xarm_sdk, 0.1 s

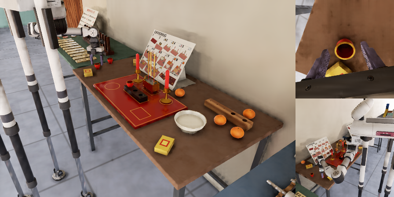R 571 100 47, 0 0 -100, 43 -90 0, 64. Base. Camera -406 -1113 631, 69 53 -50, 61 -79 1
arm.set_servo_cartesian([571.1, 100.2, 47.0, 180.0, 0.0, 25.7])
arm.set_gripper_position(497)
base.move(0.0, 0.0, 0.0)

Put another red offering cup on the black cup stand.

arm.set_servo_cartesian([571.1, 100.0, 33.5, 179.9, 0.0, 25.8])
arm.set_gripper_position(188)
base.move(0.0, -0.2, 0.0)
